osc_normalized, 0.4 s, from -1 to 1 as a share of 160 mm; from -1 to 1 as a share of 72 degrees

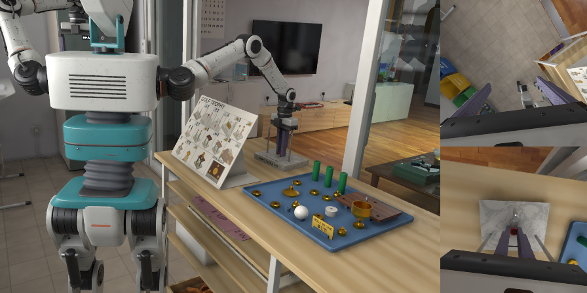R 338 -663 45, 0 -1 -100, -88 -48 0, 19. L 474 227 382, 0 0 -100, 0 -100 0, 128. Base. Camera -1176 -315 567, 95 -5 -32, -3 -100 5

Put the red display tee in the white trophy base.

[0.004, -0.001, 0.017, 0.000, 0.000, 0.000, 1.00, 0.000, 0.000, 0.000, 0.000, 0.000, 0.000, -1.00, 0.000, 0.000, 0.000]
